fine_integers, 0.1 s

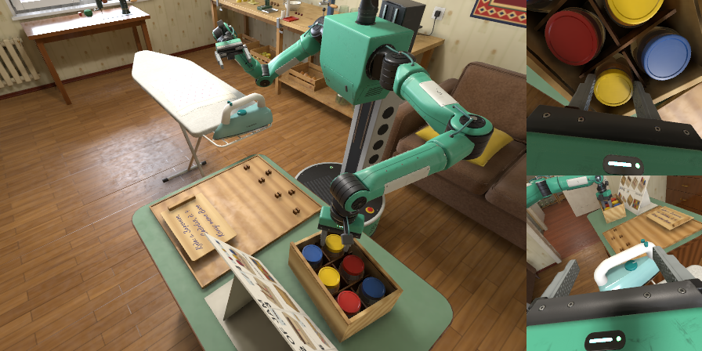R 557 -157 325, 4 96 -28, 99 -7 -10, 110. L 544 656 92, 1 0 -100, 77 -63 1, 55. Base. Camera 916 1042 803, -28 -69 -67, -93 38 -1
55727,-15736,32466,-15039,-13010,-10273,11000,54374,65647,9203,28344,13431,179,5490,0,0,0

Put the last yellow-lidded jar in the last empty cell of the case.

55746,-15703,32458,-15030,-13009,-10282,11000,54356,65648,9053,28343,13430,180,6490,0,7,-1
